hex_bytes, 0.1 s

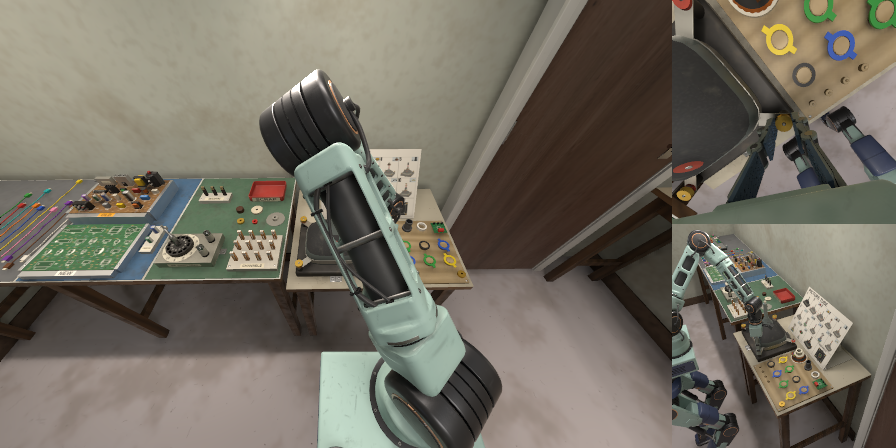R 129 675 419, 0 100 0, 93 0 -37, 27. Base. Camera 752, 0 75 66, 100 0 0

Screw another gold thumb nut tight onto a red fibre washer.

800800800800800800E00800800800
